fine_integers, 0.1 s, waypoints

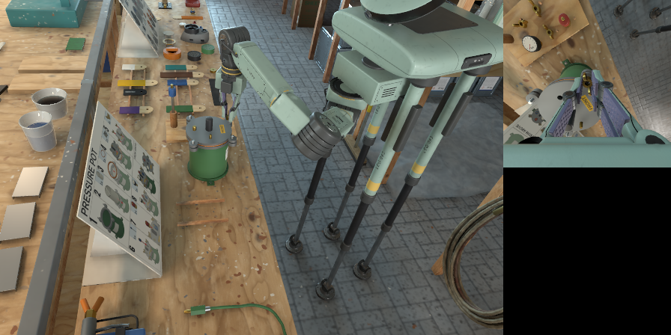R 578 -139 188, 1 0 -100, -70 72 0, 15. Base. Camera 1034 755 879, -40 -62 -67, -88 46 10
57838,-13864,18781,-11763,29082,-37,1464,0,0,0

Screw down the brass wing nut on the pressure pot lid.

57882,-13932,18794,-4618,31076,-21,1069,-19,-27,-1
